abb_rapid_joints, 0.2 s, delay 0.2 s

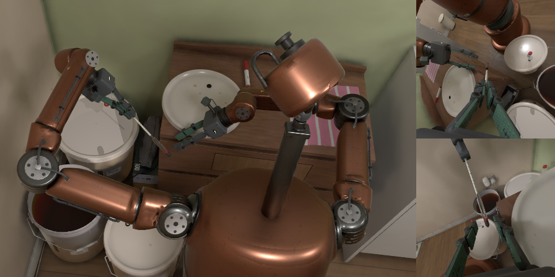R joints 106 33 -83 97 -66 35 -9, 477 258 781, -16 73 -67, 96 -3 -27, 46. L joints -29 102 59 100 143 -92 27, 499 440 882, -4 -63 -78, -17 77 -61, 5. Torso joints 142. Camera -402 246 2173, 54 -5 -84, 8 -99 11
T_ROB_R: MoveAbsJ [105.8,33.3,-83.3,97.1,-66.5,35.3,-8.7], vmax, fine, tool0;
T_ROB_R: g_MoveTo 45.9;
T_ROB_L: MoveAbsJ [-28.7,102.2,58.6,99.8,143.4,-91.7,27.5], vmax, fine, tool0;
T_ROB_L: g_MoveTo 5.2;
Set_torso [142.2];

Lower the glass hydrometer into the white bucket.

T_ROB_R: MoveAbsJ [106.0,39.8,-80.1,100.8,-63.1,39.3,-10.9], vmax, fine, tool0;
T_ROB_L: MoveAbsJ [-33.0,89.7,64.4,108.9,123.1,-96.0,24.3], vmax, fine, tool0;
T_ROB_L: g_MoveTo 2.3;
